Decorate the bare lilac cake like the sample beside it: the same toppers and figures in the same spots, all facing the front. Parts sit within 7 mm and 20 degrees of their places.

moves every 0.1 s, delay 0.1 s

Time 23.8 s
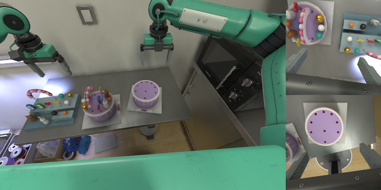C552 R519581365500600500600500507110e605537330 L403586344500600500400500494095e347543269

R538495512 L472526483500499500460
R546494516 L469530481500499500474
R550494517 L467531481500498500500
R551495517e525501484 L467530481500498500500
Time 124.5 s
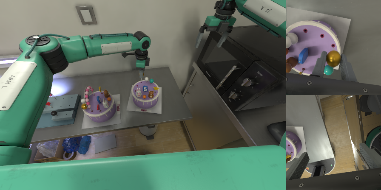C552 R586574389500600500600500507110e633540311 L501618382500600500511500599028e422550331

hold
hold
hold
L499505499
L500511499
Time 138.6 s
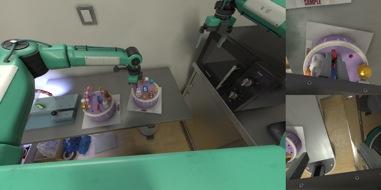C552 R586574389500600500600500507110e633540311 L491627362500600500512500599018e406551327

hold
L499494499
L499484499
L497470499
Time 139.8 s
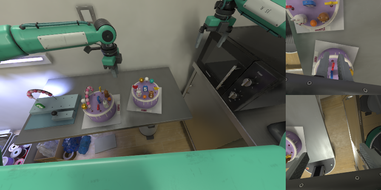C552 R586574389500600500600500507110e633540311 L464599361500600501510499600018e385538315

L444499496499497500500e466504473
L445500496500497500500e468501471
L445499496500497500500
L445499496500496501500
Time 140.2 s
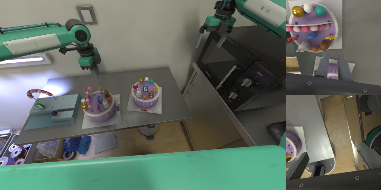C552 R586574389500600500600500507110e634540311 L439599360501600500506500600018e368539302

L445500496500496501500
L445500496500496500522
L445499496500496500500e481505473
L445499496500496501500e484501474
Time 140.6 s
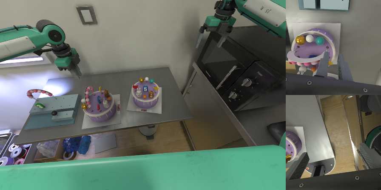C552 R586574389500600500600500507110e634540311 L414599359501600500500500600028e356543287

L446499496500496501500
L446499496500496500500
L446499496500496500500
L445500496500496500500
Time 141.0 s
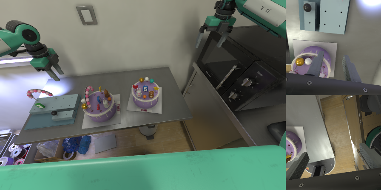C552 R586573389500600500600500507110e634540311 L390599358500600500493500600040e349545275

L445499496500497501500e493502484
L446499496500497501500e495499487
L447500497
L447504496500498500500
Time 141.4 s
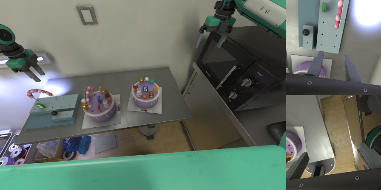C552 R586574389500600500600500507110e634540311 L365599357500600500488500599040e345546266

L447509496
L452519496
L460529497
L472533498
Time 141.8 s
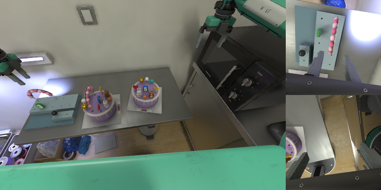C552 R586573389500600500600500507110e634540311 L343606356501600500487501599040e344549262

L487528498e501505503
L497518498e501502503
L500506499e501501502
L501500499e501501502
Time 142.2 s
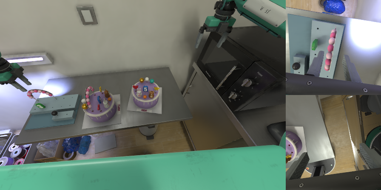C552 R586574389500600500600500507110e634540311 L337617356501600500487500599040e344552262

Le501500502
hold
hold
hold
hold
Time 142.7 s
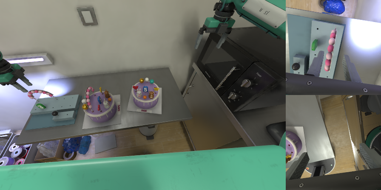C552 R586575389500600500600500507110e634540311 L337618356501600500487500599040e344553262

L503498499
L503498500
L502498500
hold
hold
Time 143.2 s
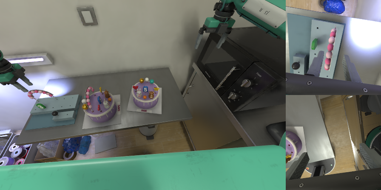C552 R586575389500600500600500507110e634540311 L338618356501600500487500599040e344553263

L500504498
L500509498500499501500
L500515498
L501518498
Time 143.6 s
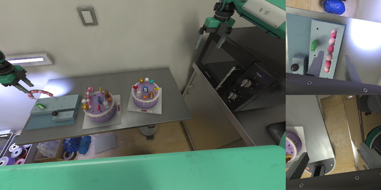C552 R586575389500600500600500507110e634540311 L338621356500600500486500599040e344554263

L501516498
L501510499
L500504499
hold
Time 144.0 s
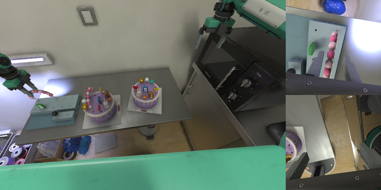C552 R586575389500600500600500507110e634540311 L338628356500600500486500599040e344556263

hold
L501498499501500500471
hold
L501499499
hold
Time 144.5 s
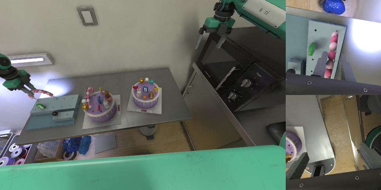C552 R586575389500600500600500507110e634540311 L338628356500600500486500599015e344556263

hold
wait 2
L501493499
L501484499
L501470499
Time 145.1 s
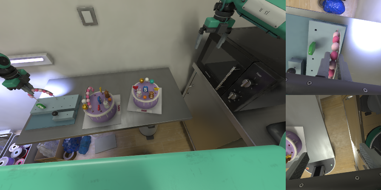C552 R586575389500600500600500507110e634540311 L338626356500600500486500599015e344556263

L501458499
L501449499e501487501
L501445499e502483504
L502444499
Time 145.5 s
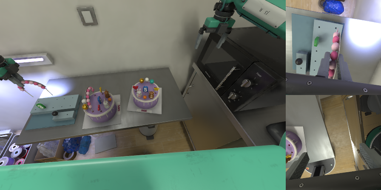C552 R586575389500600500600500507110e634540311 L338607356500600501486499599015e343552261

L503444499499500500500
L507445500
L515448501
L528455502
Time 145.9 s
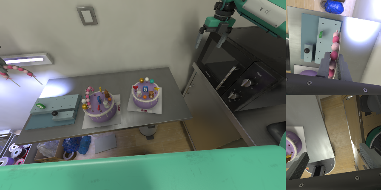C552 R586574389500600500600500507110e634540311 L340582356500600500486500599015e344545263

L540464503e506487511
L549476504500501500500e506488512
L553486504e507491514
L555493505500501499500e508494516
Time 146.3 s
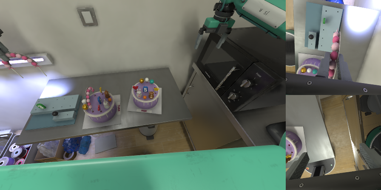C552 R586575389500600500600500507110e634540311 L358569358499600500487500599015e346540267

L556497505500502499500e509495519
L556499505500503500500e510494520
L555500504500503500500e511495521
L555499504500503499500e513494523
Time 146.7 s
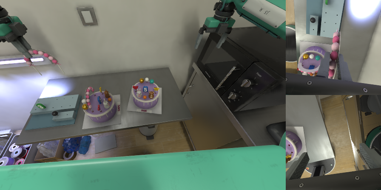C552 R586575389500600500600500507110e634540311 L383568360499600500490500600015e350537274

L556498505500504499500e516493526
L556498505500504499500e518492527
L555499505500504500500e519493527
L555499504500504500500e522493529
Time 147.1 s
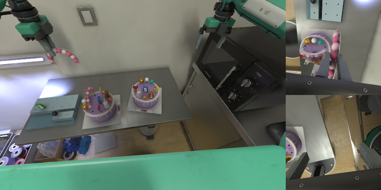C552 R586575389500600500600500507110e634540311 L407568362500600500496500600015e356534284

L555499504500504499500e524493529
L555499504501504499500e527493530
L555499505501504500500e529494530
L555499505500503500500e532493530
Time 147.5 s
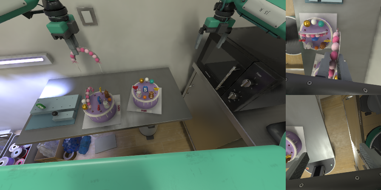C552 R586575389500600500600500507110e634540311 L432568365500600500502500600015e366531296

L555499504500503500500e535495530
L554499504500504500500e537494528
L554499505500503499500e539493526
L554498504501503499500
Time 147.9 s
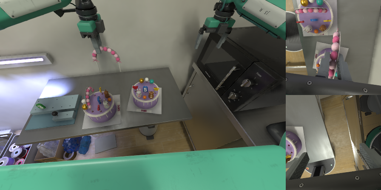C552 R586575389500600500600500507110e634540311 L457568367499600499508501600015e381527309

L554499504
L554501505501502500500
L554504504500502500500e546499520
L552511504e545501517
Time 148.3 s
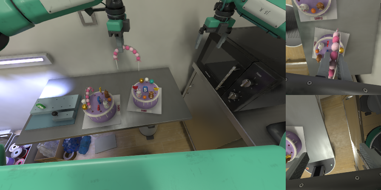C552 R586575389500600500600500507110e634540311 L481568369499600500511500599015e400526319

L548519504e543508516
L538532503e532516513
L527542502501501499500
L513549500
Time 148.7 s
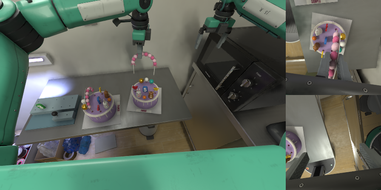C552 R586575389500600500600500507110e633540311 L501580371499600499512501599015e417528326

L504549499
L500539499e501520504
L499526498
L499512498
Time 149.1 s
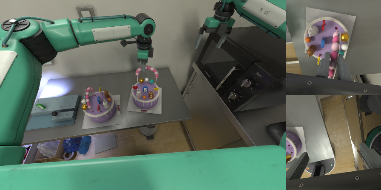C552 R586575389500600500600500507110e633540310 L504599371500600500512500599015e420539329

hold
hold
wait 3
L497499498
hold
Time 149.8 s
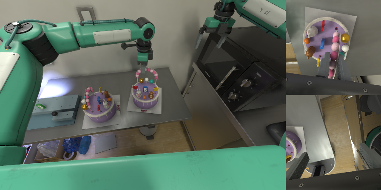C552 R586575389500600500600500507110e633540311 L504601371500600500512500599015e419540329

hold
hold
L499505499500499500500
L498511499
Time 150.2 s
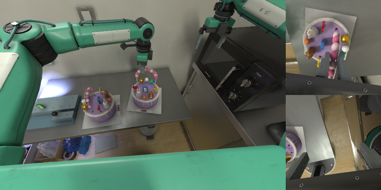C552 R586575389500600500600500507110e633540311 L503601371500600500512500599015e419540329

L498512499
L499510499
L499512499
L499514499
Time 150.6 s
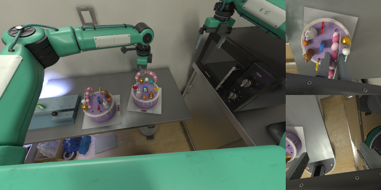C552 R586575389500600500600500507110e633540311 L503606371500600500511500599015e419543330

L499513498
L499510498
L499506499e504501501
Le504500501
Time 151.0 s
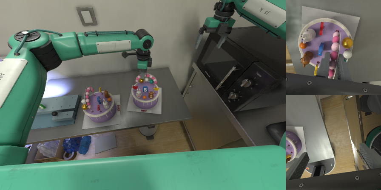C552 R586575389500600500600500507110e633540311 L503612371500600500511500599015e419547330

hold
hold
L499499499500500500519
hold
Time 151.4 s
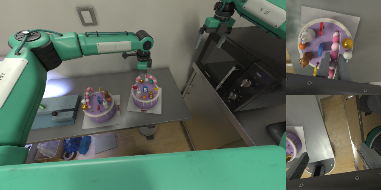C552 R586575389500600500600500507110e633540311 L503613371500600500511500599015e419546330

hold
hold
L499497498
L499488498
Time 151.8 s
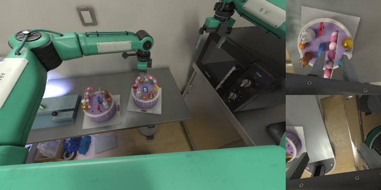C552 R586575389500600500600500507110e633540311 L503613371500600500511500599034e419546330

L498477499
L496463496
L491453492e493476495
L479458483e479477491
